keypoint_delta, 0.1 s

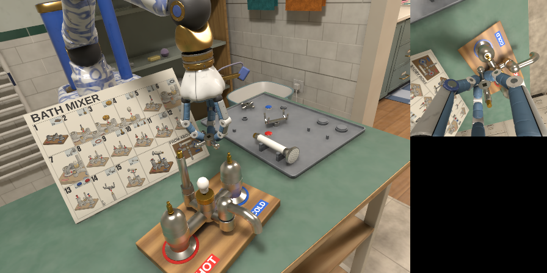R -28 297 497, 2 100 -4, -25 -3 -97, 14, tips 0 -6 146, 18 8 146, -17 8 146. Base. Camera 498, -7 52 85, 99 13 0

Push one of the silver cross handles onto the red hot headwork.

R480499455498500479510500505t500508496i487492493m512494494 B500500500
